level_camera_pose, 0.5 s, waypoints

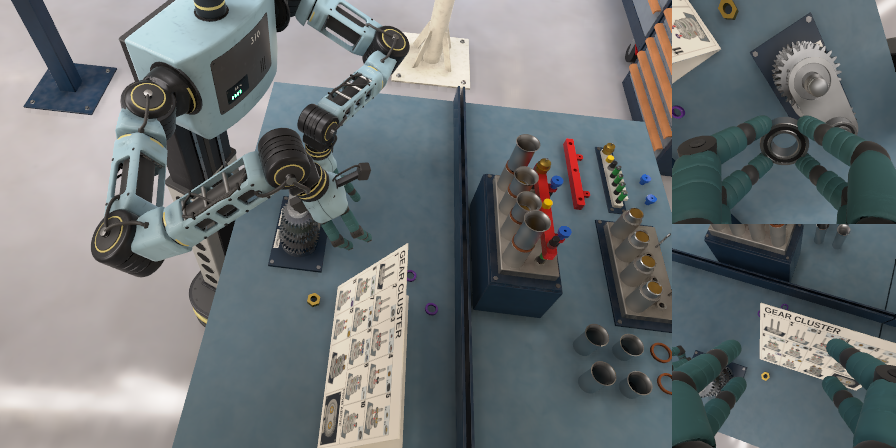R 51 756 509, 49 86 11, 20 1 -98, 70, tips 19 -43 130, 19 43 131, -19 43 131, -19 -42 131. L -12 1006 776, 0 100 1, -79 0 61, 20, tips 19 18 130, 19 -18 130, -19 -17 130, -19 18 130. Base. Camera 2113, 3 83 55, 100 -3 0
R513689377549586511520501402070t500500500i500500500m500500500r500500500 L497752444500600501421500561020t500500500i500500500m500500500r500500500 B500500500

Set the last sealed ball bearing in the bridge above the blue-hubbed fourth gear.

Rt500499500i500501500r500499500 L484752439500600500439500579005t499489496i500521491m500521491r500478490
